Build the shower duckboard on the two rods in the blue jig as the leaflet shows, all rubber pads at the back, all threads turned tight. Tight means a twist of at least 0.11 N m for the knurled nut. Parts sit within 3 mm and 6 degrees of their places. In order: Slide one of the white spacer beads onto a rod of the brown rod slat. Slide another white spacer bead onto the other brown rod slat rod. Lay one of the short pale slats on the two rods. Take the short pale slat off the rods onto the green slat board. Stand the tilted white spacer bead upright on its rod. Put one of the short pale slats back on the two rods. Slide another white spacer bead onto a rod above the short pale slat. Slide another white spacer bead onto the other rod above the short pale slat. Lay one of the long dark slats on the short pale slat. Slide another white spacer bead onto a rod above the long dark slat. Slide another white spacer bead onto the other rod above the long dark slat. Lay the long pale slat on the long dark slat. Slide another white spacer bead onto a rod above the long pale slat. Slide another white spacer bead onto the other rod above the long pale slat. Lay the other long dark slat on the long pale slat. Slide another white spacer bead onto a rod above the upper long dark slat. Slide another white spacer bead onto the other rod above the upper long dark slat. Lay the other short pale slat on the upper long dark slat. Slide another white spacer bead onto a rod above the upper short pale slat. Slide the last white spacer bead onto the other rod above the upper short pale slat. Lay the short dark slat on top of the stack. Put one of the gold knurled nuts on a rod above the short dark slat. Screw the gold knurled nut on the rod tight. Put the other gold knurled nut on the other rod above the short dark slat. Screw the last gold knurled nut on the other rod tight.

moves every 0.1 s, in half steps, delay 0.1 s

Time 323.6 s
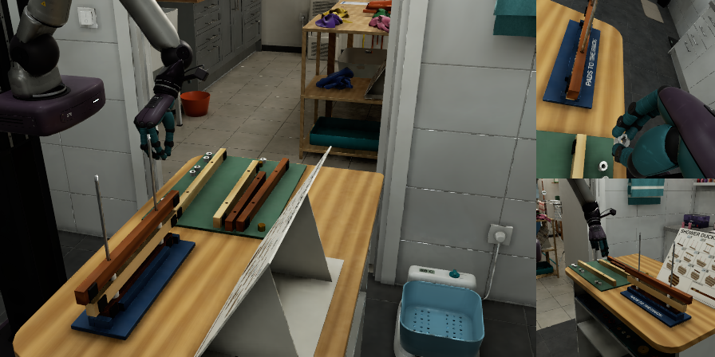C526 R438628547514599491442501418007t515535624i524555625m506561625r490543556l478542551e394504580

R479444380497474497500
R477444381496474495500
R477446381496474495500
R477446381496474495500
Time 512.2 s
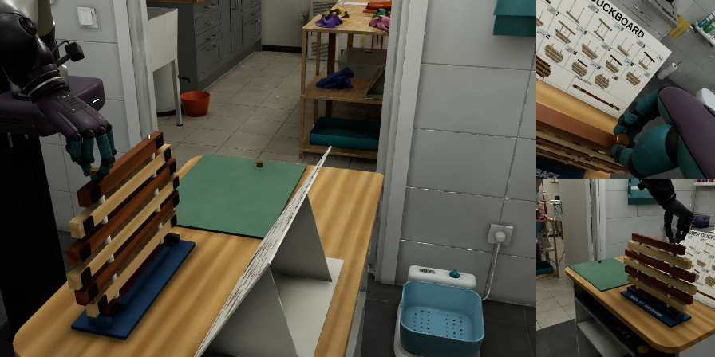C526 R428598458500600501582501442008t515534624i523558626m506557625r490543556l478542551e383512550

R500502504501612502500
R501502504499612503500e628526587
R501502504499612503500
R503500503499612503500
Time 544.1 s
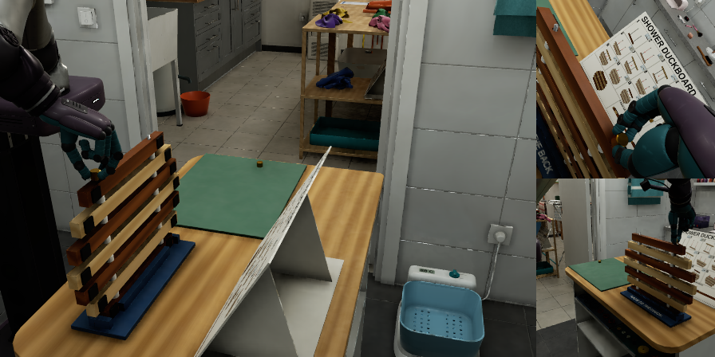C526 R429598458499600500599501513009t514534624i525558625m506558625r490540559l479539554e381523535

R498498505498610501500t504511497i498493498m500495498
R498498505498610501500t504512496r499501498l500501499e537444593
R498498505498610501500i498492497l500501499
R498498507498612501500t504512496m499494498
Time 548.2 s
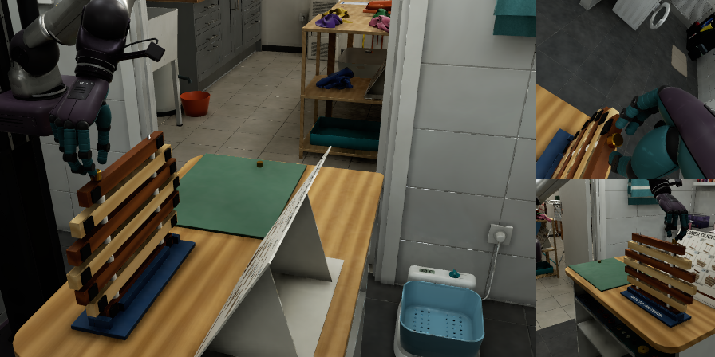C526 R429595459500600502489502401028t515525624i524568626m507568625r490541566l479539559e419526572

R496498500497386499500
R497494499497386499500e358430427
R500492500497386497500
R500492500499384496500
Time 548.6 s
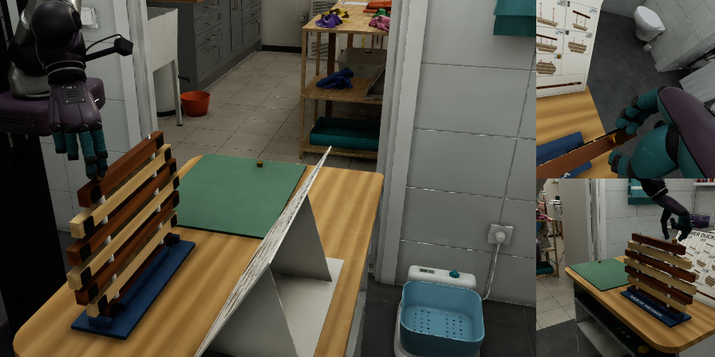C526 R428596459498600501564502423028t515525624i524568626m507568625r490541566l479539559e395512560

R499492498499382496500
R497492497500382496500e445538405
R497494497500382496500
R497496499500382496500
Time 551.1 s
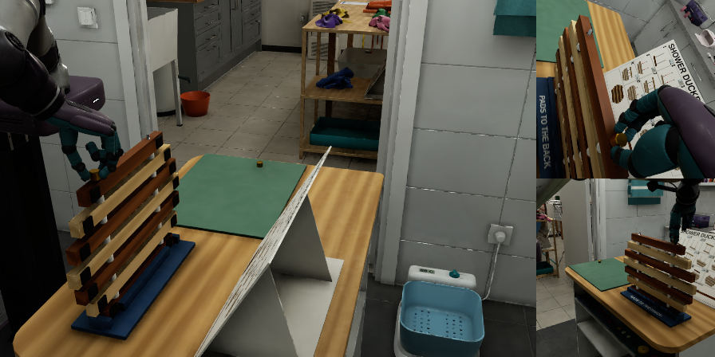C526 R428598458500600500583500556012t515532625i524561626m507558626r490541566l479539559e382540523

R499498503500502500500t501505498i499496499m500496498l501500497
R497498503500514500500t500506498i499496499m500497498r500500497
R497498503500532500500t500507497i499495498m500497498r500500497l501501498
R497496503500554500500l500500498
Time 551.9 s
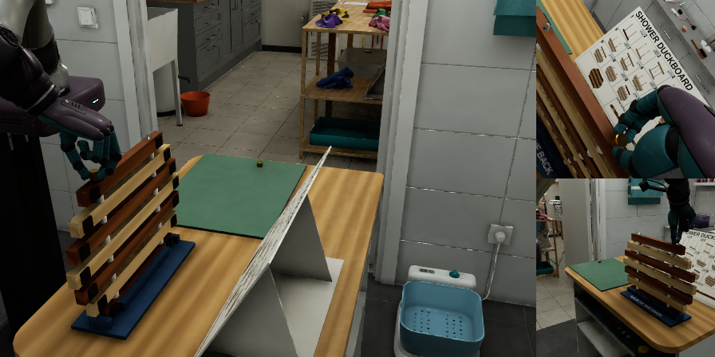C526 R428598458500600500600500506010t514532624i523559625m507557625r490540560l479540554e382522537

R498498505500610500500t503511497i500496499m499495498l500501498
R498498507498612501500t503513496i500495498m499494497e545448592
R500498506498612501500r499501499l500501499
R501498508498612501500i499494498m500494497r499501499
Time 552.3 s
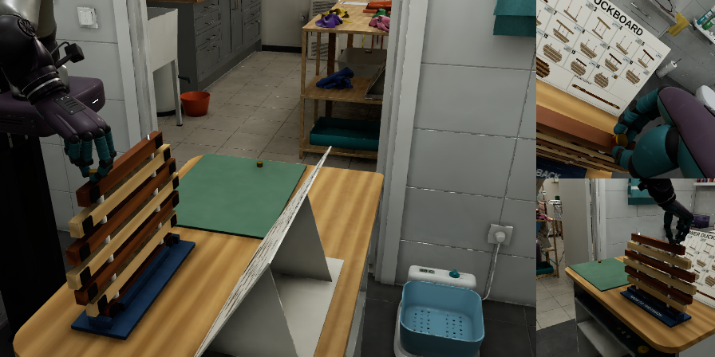C526 R428598458500600501575501434009t514534623i524559625m506556625r490541557l478541551e389512553

R503498507498610501500
R503498507499610503500e637550588
R505498507499610503500e654586581
R507496506499612503500e651614568
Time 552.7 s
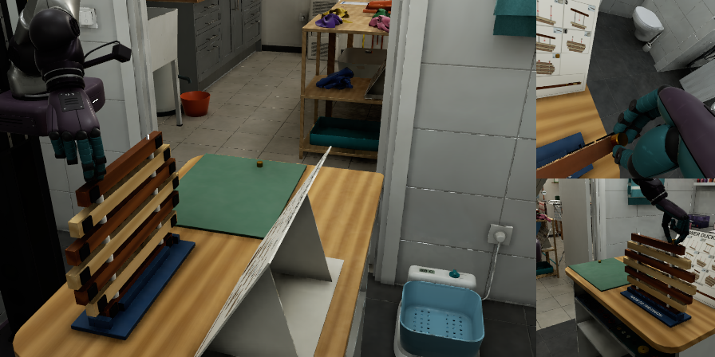C526 R427599458501600501524501403009t514534623i524559625m506556625r490542557l478541551e410518568

R506494504499612503500e631628541
R506494504499612503500i498491498r500501499
R505496502499612503500
R503496503499612503500
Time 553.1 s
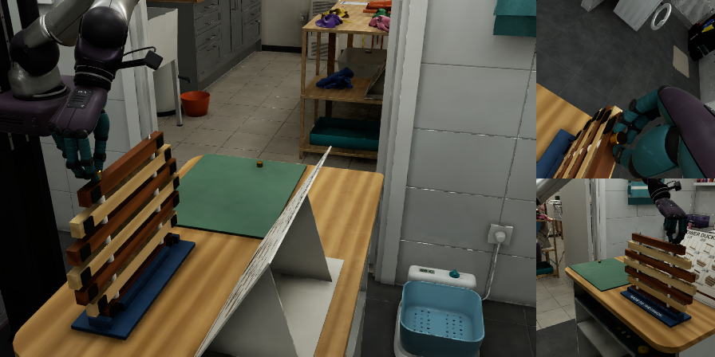C526 R429598459502600501455501411008t514535623i524560626m506555624r490543556l478541551e429540572

R501496502501610504500
R501496502501600504500
R501498502501588504500
R499496503501568502500
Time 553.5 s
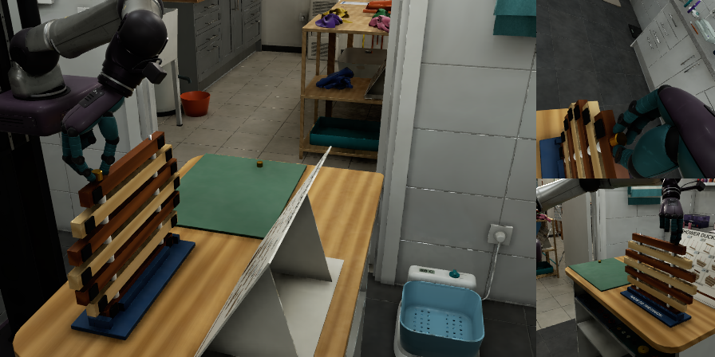C526 R429598458500600499407500463008t514534623i524559626m506555624r490543556l478541551e429553557

R497496503503550501500t504512497i498492497m500496499
R497496503502528499500
hold
hold
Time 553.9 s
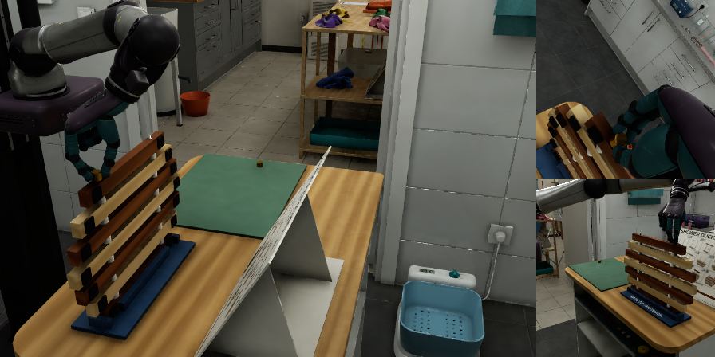C526 R429598458500600499401500484008t514534624i524559626m506554625r490543556l478541551e425556549

Rt504510497m500497498
Rt504507498i498493498m500498499
Rt503505498i499495498m500499499
Rt500502500i500499500m500499500
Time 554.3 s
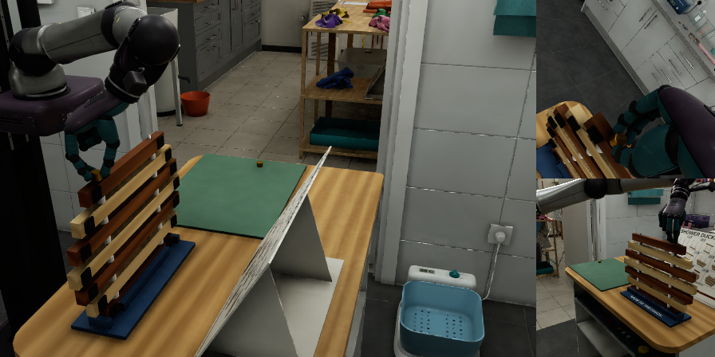C526 R429598458500600500401500484008t515533624i524559626m506554625r490543556l478541551e425556548

Rt499499500i500501500m500501500
Rt499497500i500503500m500504500
Rt500495500i500505500m500507500r500500501
Rt500491500i500509499m500515500r500499502l501498503
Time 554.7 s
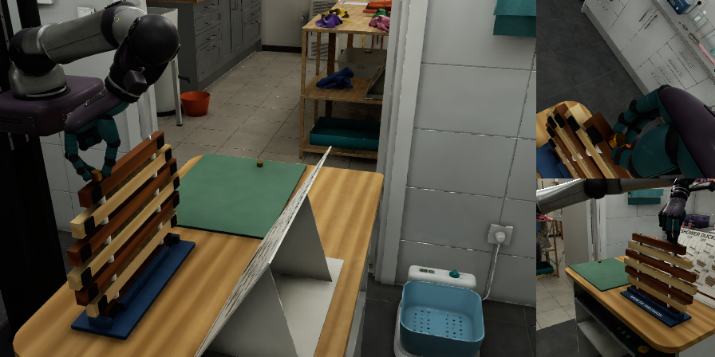C526 R429598458500600500401500484015t514530624i524562626m506558625r490543556l478541551e425556548

Rt501495500i500507500r500498506l501498505
Ri499504500m500507500r500499504l500499504
Rm500501500l500499502
Rr500498503l500500502
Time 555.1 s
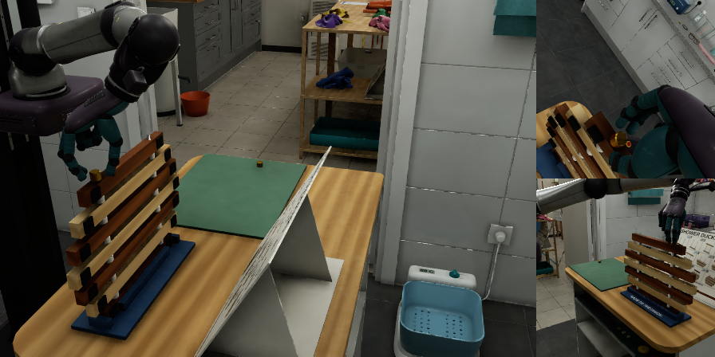C526 R429598458500600500401500484029t515525624i523569626m506569625r490541561l478539556e425556548

R499496503500498500500r500498504
R499486503500484500500e511498517
R499476503500462500500r500500502l500500502
R499478503500432500500r500501501
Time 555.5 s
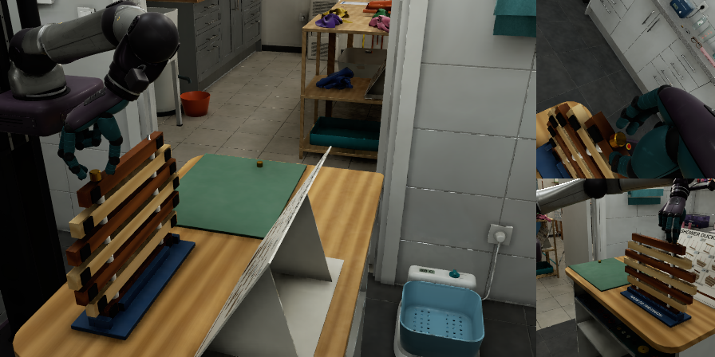C526 R429596458500600500403500475029t515525624i523569626m506569625r490539565l478539557e426555552

R497486503500406500500r500501501
R495496504500390500500l501500501
R495498504498384501500l501500501e498416592
R495500504498382501500
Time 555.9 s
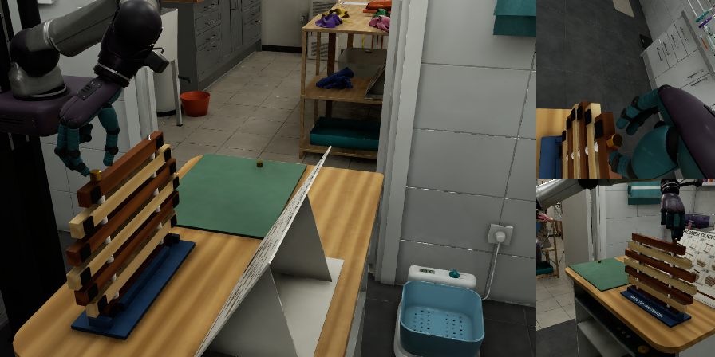C526 R429595459501600501437501422029t515525624i523569626m506569625r490540566l479539559e429543569

R495500504497384499500
R494502502497384499500
R496502501497384499500
R497500499497386499500e359400443
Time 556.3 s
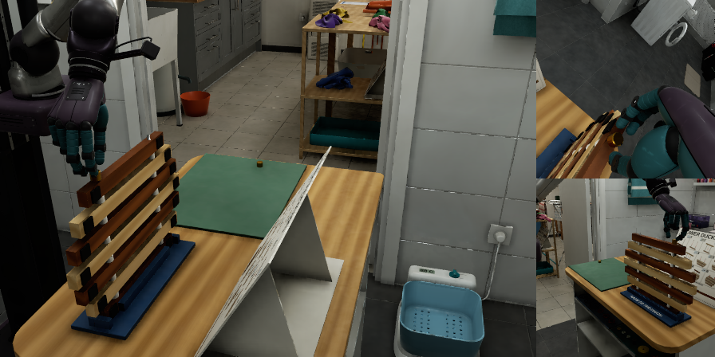C526 R428596459499600502514502401029t515525624i523569626m506569625r490540566l479539559e414521570

R498496501497386499500
R499492498497386499500
R500490500499384496500e395486413
R499492498499382496500
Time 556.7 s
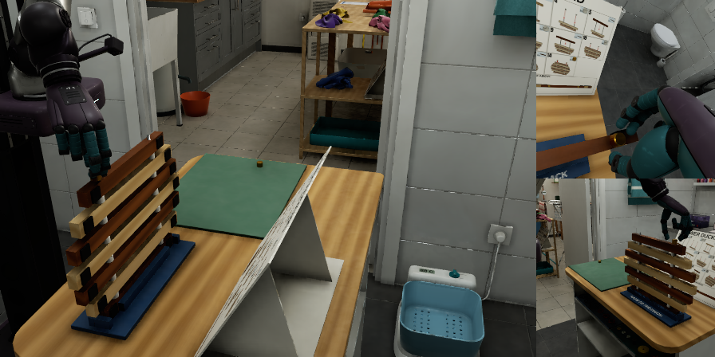C526 R428595459498600501569502428029t515525624i523569626m506569625r490540566l479539559e391511557

R499494498500382496500
R499496498500382496500
R497496499502384495500
R497496499503384497500
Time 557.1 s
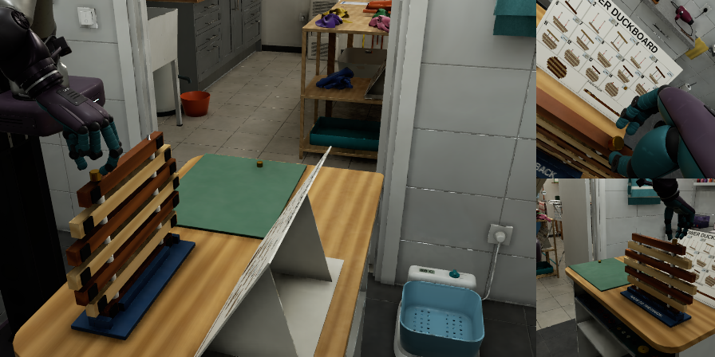C526 R429595458499600499600501493029t515525624i523569626m506569625r490540566l479539559e383520539

R496498500501388497500
R494504502501408497500
R494510502502434499500
R495514504502464499500
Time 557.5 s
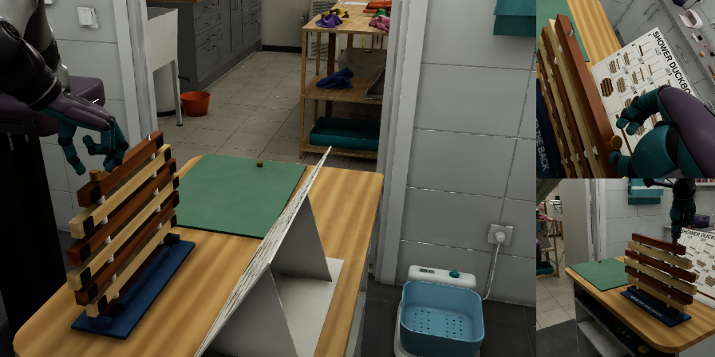C526 R429596458500600499587500550029t515525624i523569626m506569625r490540566l479539559e382537525

R497516503
R497510503
hold
R499500503
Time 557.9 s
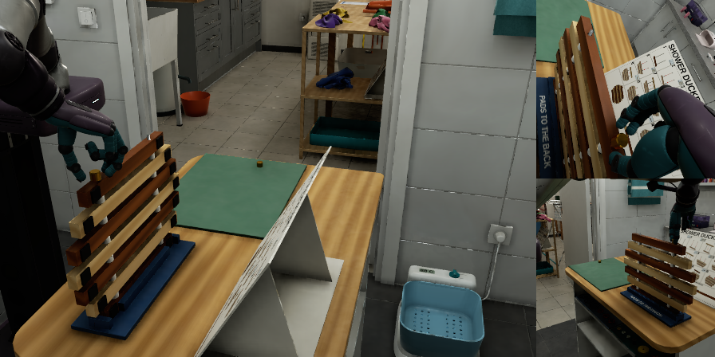C526 R428598458500600500583500556029t515525624i523569626m506569625r490540566l479539559e382540523

Rt500504500i500494499m500496500
Ri500494499
Rt500504500i500495500m500496500
Rt500504500i500497500m500496500
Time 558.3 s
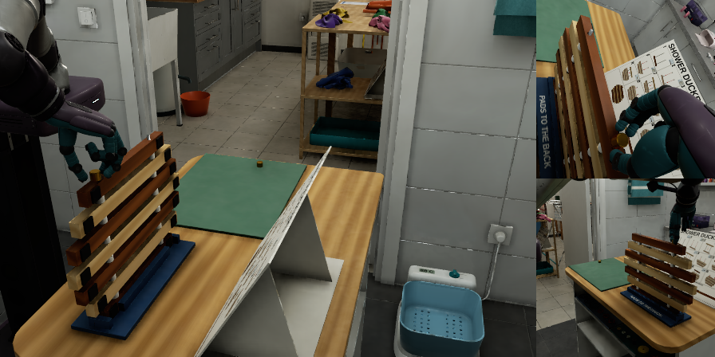C526 R428598458500600500583500556020t515529624i523563625m506565625r490540566l479539559e382540523

Ri500497500m500496500
Rt500503500i500496500m500496500
Rt500504500i500496500m500496500
Rt500504500i500496500m500496500
Rt500499500i500499500m500498500
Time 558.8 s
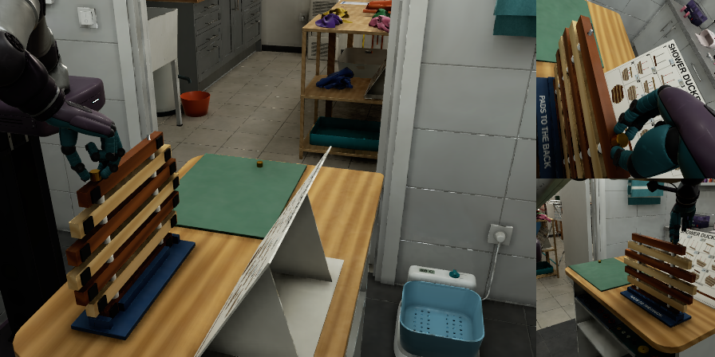C526 R429598458500600500583500556012t515532624i524559625m506559625r490540566l479539559e382540523

Rt500505498i500498499m500499499
Rt501510496i499495498m500497498r500500497l500500497
Rt501514495i499493497m500495497
R499498503500502500500t501513496r500500497l501500497
R500496504500514500500r500500497l501501498
R498496505500528500500r500500497l501501498e503462525
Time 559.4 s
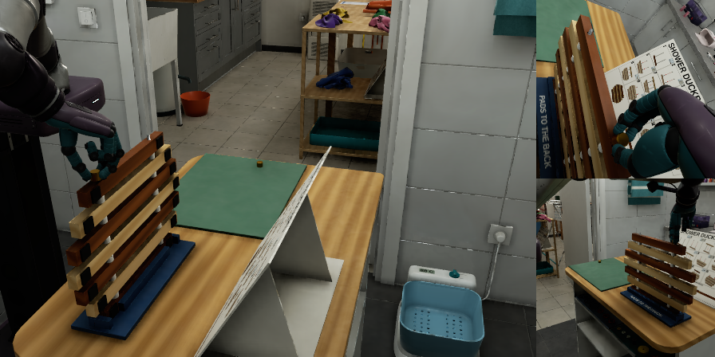C526 R429598457500600500585500553009t515535623i524558625m506559624r490540562l479540556e382539524

R498496505498550501500l500500498
R500496504498570501500r500500497l500500498
R500496504500588500500
R498496505500602500500t503512496r500501497l500501498
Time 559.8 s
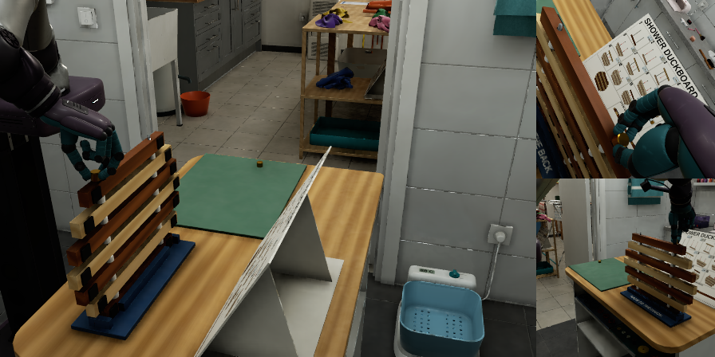C526 R429598458500600500599500517009t514535623i524558625m506559624r490540559l479540553e382527533

R498496505498608501500
R498496505498612501500e530432593
R498496505498612501500r500501499l500501499
R498496505498612501500
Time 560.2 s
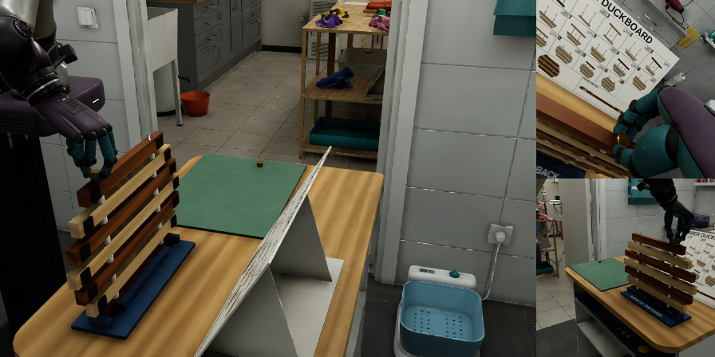C526 R428598458500600501587501450009t514535623i524558625m506559624r490541557l478541552e387514549

R498498507498612501500
R500498506498612501500t504512496r499501499e608514590
R501498504498612501500
R503498503499610503500
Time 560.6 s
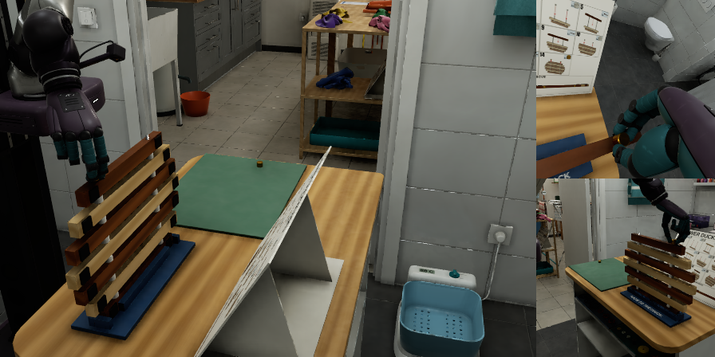C526 R428599458501600501525501403009t515535623i524558625m506559624r490542556l478542551e403515564

R503496503499610503500
R503496503499612503500
R503496503499612503500e606636516
R503496503499612503500
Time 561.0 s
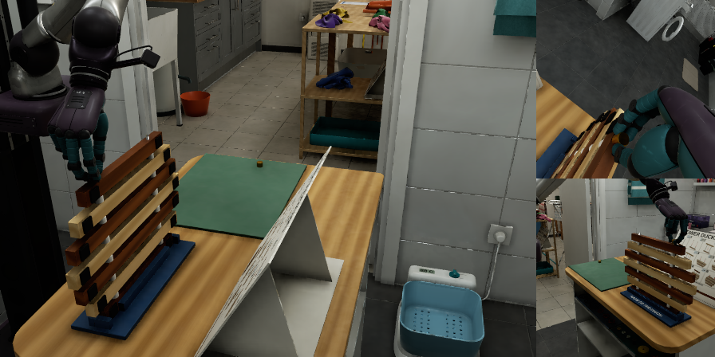C526 R428598458501600501465501406009t515535623i524559625m506559624r490542556l478542551e426534573

R503496503500612504500
R501496502500612504500
R501498502501602502500
R499498503501590502500
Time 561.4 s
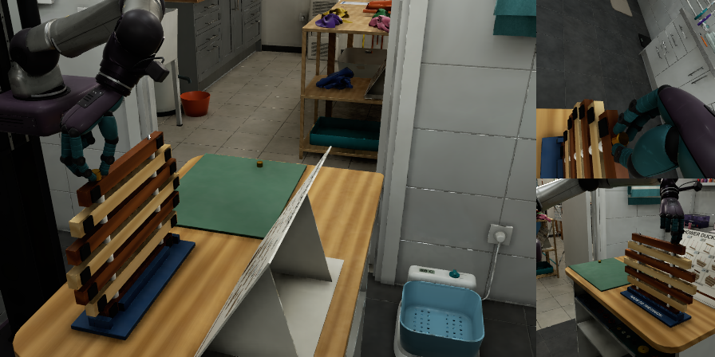C526 R429598458501600499410500456009t516535623i524559625m506559624r490542556l478542551e431552562

R497496503501570502500
R497496503501552502500t502511497i498492498m500494498r500501499
R497496503502528499500
R500496504502512499500
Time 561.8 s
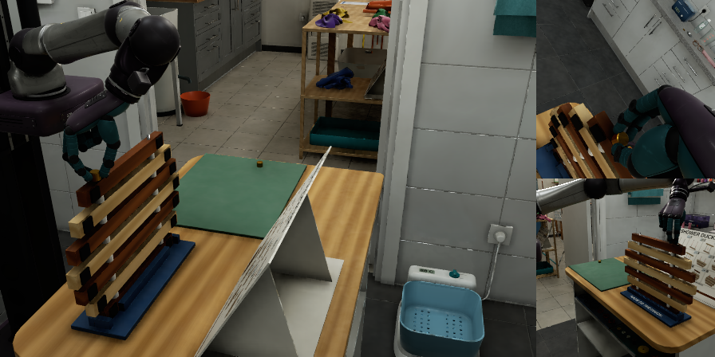C526 R429598458499600500401499483009t516535624i524559625m506559625r490543556l478542551e425557549

R500496504
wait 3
Rt501506499i499496499m500498499
Rt500499500i500499500m500500501
Rt500498500i500502500m500502500
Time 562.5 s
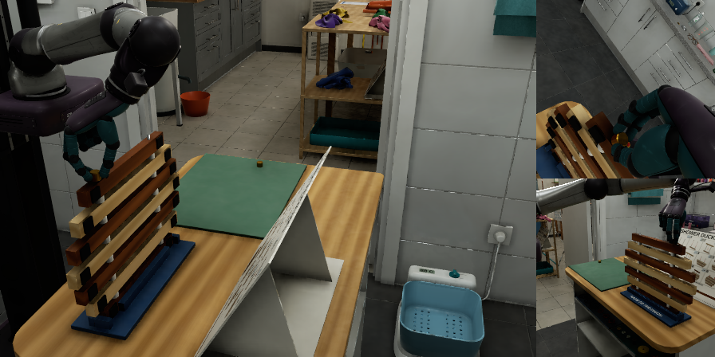C526 R429598458499600500401499485010t516534624i524560626m506559625r490543556l478542551e425557548

Rt500496500i500504500m500504500
Rt500492500i500509499m500508499r500499502l500499501
Ri500509499m500508500r501497503l500500503
Rt499495500i499506500m500505500r500498506l500499504
